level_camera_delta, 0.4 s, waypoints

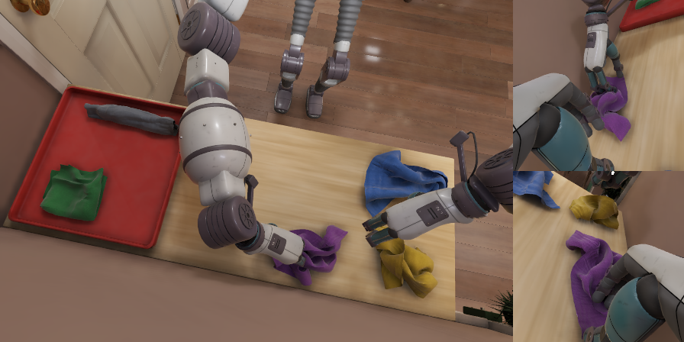R 80 744 31, 1 100 0, 91 -1 -42, 38, tips 21 29 153, 29 87 155, 6 88 154. L 307 632 78, 0 100 1, 87 0 49, 44, tips 21 -26 153, 30 -90 155, 6 -90 154. Base. Camera 765, 3 96 29, 100 -3 0

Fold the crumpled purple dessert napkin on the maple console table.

R500505500500500500501t500500499i501500499m500500501 L500500500500500500501t500500500i500500500m500500500
